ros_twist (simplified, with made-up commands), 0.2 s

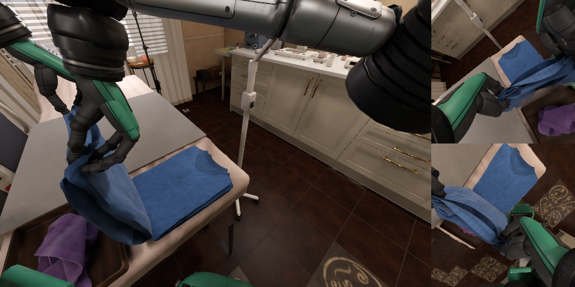R 254 267 1123, -66 52 -55, 43 -34 -84, 4, tips 13 39 124, 22 57 125, 4 58 125, -13 52 122, -27 53 109. L 361 403 1127, -29 23 -93, -73 57 37, 5, tips 18 -39 123, 21 -59 126, 4 -59 125, -13 -54 122, -27 -56 109. Base. Head 12 35. Camera 145 19 1291, 72 17 -68, 20 -98 -3

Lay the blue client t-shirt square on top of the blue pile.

right_twist: {linear: {x: 0.004, y: -0.023, z: -0.068}, angular: {x: 0.00, y: 0.01, z: -0.15}}
right_gripper: {position: 0.000}
right_thumb: {thumb_x: 0.000, thumb_y: 0.000, thumb_z: 0.000}
right_index: {index_x: 0.000, index_y: 0.000, index_z: 0.000}
right_middle: {middle_x: 0.000, middle_y: 0.000, middle_z: 0.000}
right_ring: {ring_x: 0.000, ring_y: 0.000, ring_z: 0.000}
right_little: {little_x: 0.000, little_y: 0.000, little_z: 0.000}
left_twist: {linear: {x: 0.017, y: -0.033, z: -0.069}, angular: {x: 0.08, y: 0.09, z: -0.18}}
left_gripper: {position: 0.000}
left_thumb: {thumb_x: 0.000, thumb_y: 0.000, thumb_z: 0.000}
left_index: {index_x: 0.000, index_y: 0.000, index_z: 0.000}
left_middle: {middle_x: 0.000, middle_y: 0.000, middle_z: 0.000}
left_ring: {ring_x: 0.000, ring_y: 0.000, ring_z: 0.000}
left_little: {little_x: 0.000, little_y: 0.000, little_z: 0.000}
cmd_vel: {linear: {x: 0.000, y: 0.000}, angular: {z: 0.00}}
head: {pan: 0.00, tilt: 0.00}
